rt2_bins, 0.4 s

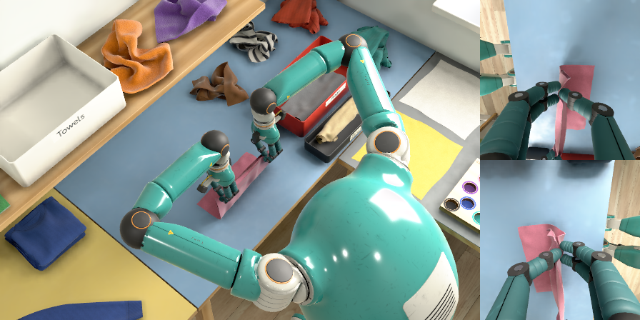R 418 -140 110, -4 0 -100, -100 2 4, 0, tips 0 -6 144, 12 8 146, -12 7 145. L 423 50 120, -3 0 -100, 100 -1 -3, 0, tips 0 7 143, 12 -7 145, -12 -8 145. Base. Camera -256 684 1614, 39 -41 -82, -76 -65 -4

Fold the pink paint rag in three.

0 131 129 123 127 136 130 255 128 128 128 128 128 128 128 128 128 131 128 123 128 136 128 254 128 128 128 128 128 128 128 128 128 128 128 128
